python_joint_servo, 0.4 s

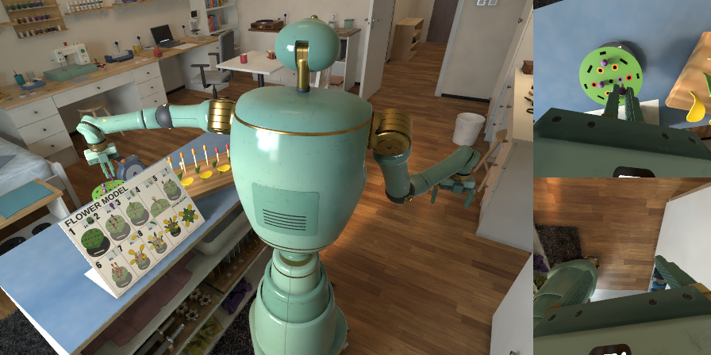R joints 26 11 48 85 39 -133 -2, 349 -558 43, 0 -1 -100, 0 -100 1, 110. L joints 65 60 109 57 -40 -108 -37, 33 768 195, 0 -1 -100, 75 -66 1, 11. Torso joints 379. Base. Camera -783 -187 876, 78 27 -57, 29 -95 -5
right.servo_j([0.445, 0.187, 0.838, 1.484, 0.689, -2.330, -0.028])
right.gripper.move(0.110)
left.servo_j([1.142, 1.047, 1.902, 0.997, -0.704, -1.891, -0.639])
left.gripper.move(0.011)
torso.move(0.379)
base.move(0.000, 0.000, 0.000)

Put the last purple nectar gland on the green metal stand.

right.servo_j([0.445, 0.186, 0.838, 1.486, 0.688, -2.330, -0.027])
left.servo_j([1.055, 1.051, 1.993, 0.952, -0.714, -1.826, -0.654])
left.gripper.move(0.000)
